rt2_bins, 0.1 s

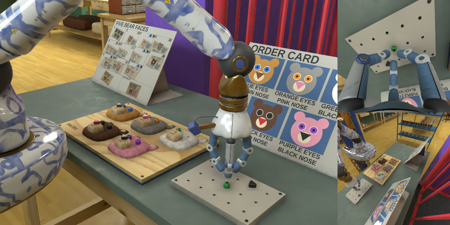R 419 -393 65, 0 -1 -100, 80 60 -1, 18, tips 0 -17 146, 15 8 146, -15 8 146. Base. Camera -158 -793 488, 64 66 -38, 72 -69 0

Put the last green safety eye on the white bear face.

0 128 128 122 128 128 128 222 128 128 128 128 128 128 128 128 128 128 128 128
